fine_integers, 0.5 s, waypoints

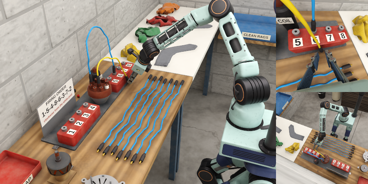R 632 -203 47, 49 -26 -83, -1 -95 30, 27. Base. Camera 52 1094 924, 32 -76 -56, -93 -38 -2
63242,-20264,4701,27540,978,7201,2665,0,0,0

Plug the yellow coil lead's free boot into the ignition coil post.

64571,-20347,4556,27546,1044,7222,2665,0,3,0
